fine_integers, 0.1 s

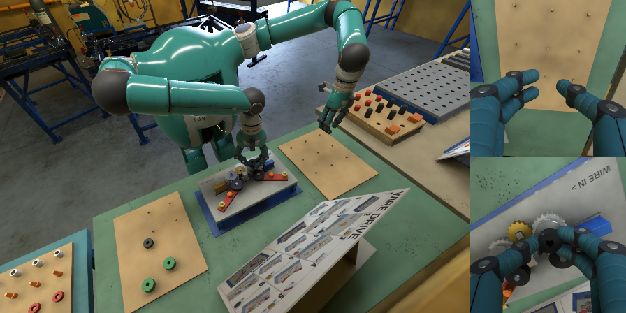R 402 34 107, -1 -1 -100, 44 90 -1, 17, tips 0 -17 145, 12 18 146, -12 16 146. L 435 332 151, 0 1 -100, -5 100 1, 19, tips 0 19 145, 12 -18 147, -12 -18 147. Base. Camera 809 -193 650, -62 26 -74, 46 89 -7
40224,3407,10699,-7001,-30564,151,1716,0,-1705,14483,1152,1816,14611,-1151,1627,14627,43495,33185,15135,-845,31393,91,1931,0,1871,14531,1152,-1766,14675,-1151,-1775,14706,0,0,0

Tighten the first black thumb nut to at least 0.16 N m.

40135,3449,10699,-14447,-27868,292,266,0,1023,13055,1152,-256,13774,-1151,-472,13771,43480,33199,15193,-845,31383,90,1925,0,1797,14528,1151,-1703,14680,-1152,-1787,14702,9,4,1
